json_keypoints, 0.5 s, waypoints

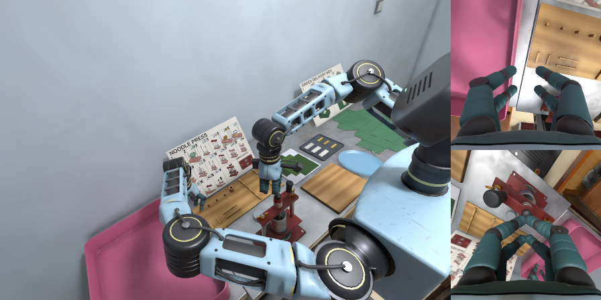R 357 113 287, -1 1 -100, -56 83 2, 0, tips 19 -6 131, 19 6 132, -19 6 132, -19 -6 131. L 564 330 175, 0 0 -100, 18 -98 0, 28, tips 18 22 131, 19 -22 131, -19 -23 131, -19 23 131. Base. Camera 11 429 832, 70 -37 -61, -57 -80 -17
{"right": {"points": [358.0, 111.1, 406.8, 362.3, 104.5, 286.6, 351.1, 121.0, 287.0], "thumb": [18.9, -5.8, 131.4], "index": [18.6, 6.4, 131.9], "middle": [-18.6, 5.8, 131.7], "ring": [-18.6, -6.5, 131.4]}, "left": {"points": [564.1, 330.2, 295.1, 568.7, 306.3, 175.1, 560.2, 353.8, 175.0], "thumb": [18.3, 22.4, 130.8], "index": [18.6, -22.1, 131.0], "middle": [-18.6, -22.6, 130.8], "ring": [-18.6, 22.5, 130.9]}, "base": [0.0, 0.0, 0.000]}

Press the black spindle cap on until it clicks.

{"right": {"points": [357.3, 110.5, 387.7, 361.9, 104.1, 267.5, 350.5, 121.0, 267.9], "thumb": [18.9, 0.3, 128.1], "index": [18.6, -2.8, 127.4], "middle": [-18.6, -3.5, 127.4], "ring": [-18.6, 2.1, 127.0]}, "left": {"points": [564.0, 330.0, 295.0, 568.7, 306.1, 175.0, 560.1, 353.8, 174.9], "thumb": [18.3, 21.9, 130.8], "index": [18.6, -22.0, 130.9], "middle": [-18.6, -22.4, 130.8], "ring": [-18.6, 23.0, 130.9]}}
